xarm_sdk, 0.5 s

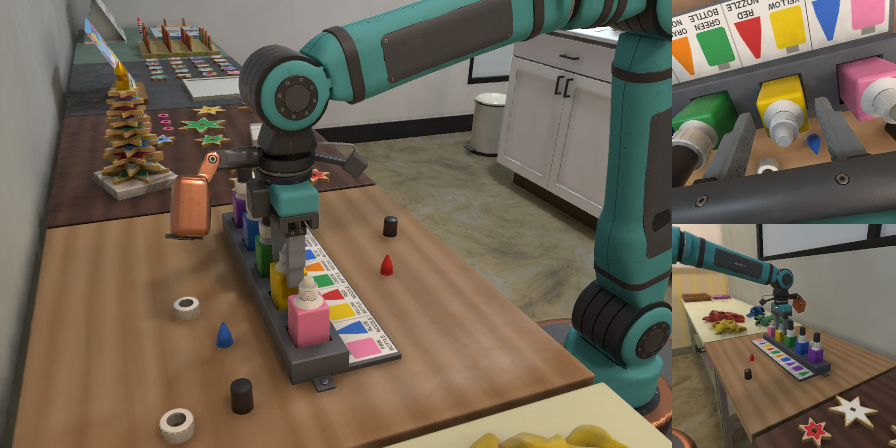R 696 187 83, 0 0 -100, -23 97 0, 56. Base. Camera 717 821 454, -11 -89 -44, -99 12 2
arm.set_servo_cartesian([696.0, 187.0, 83.2, -180.0, 0.0, -166.4])
arm.set_gripper_position(436)
base.move(0.0, 0.0, 0.0)

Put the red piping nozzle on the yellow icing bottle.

arm.set_servo_cartesian([660.9, 164.3, 99.8, -179.9, -0.1, -151.0])
arm.set_gripper_position(274)
